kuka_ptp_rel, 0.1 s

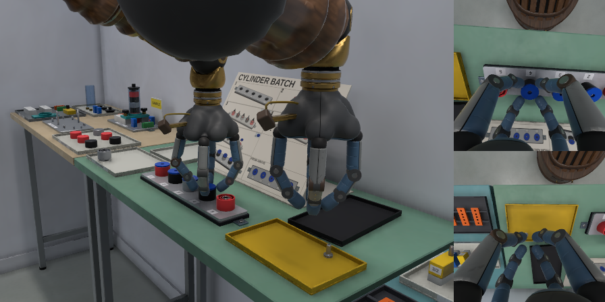R joints 83 55 -106 114 52 -91 -9, 519 -384 113, 0 0 -100, 71 70 0, 23, tips 0 -21 179, 21 0 178, 0 21 178, -21 0 179. L joints -86 67 114 96 -63 -71 -61, 521 -74 51, 0 0 -100, -75 66 0, 40, tips 0 31 179, 30 2 178, 0 -29 178, -31 2 179. Torso joints 551. Base. Camera 11 -828 371, 58 77 -26, 80 -60 1

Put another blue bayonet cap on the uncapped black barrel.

R: GRIP(22.5)
L: GRIP(43.0)
L: SET_index({index_x 1.4, index_y -0.1, index_z 0.0})
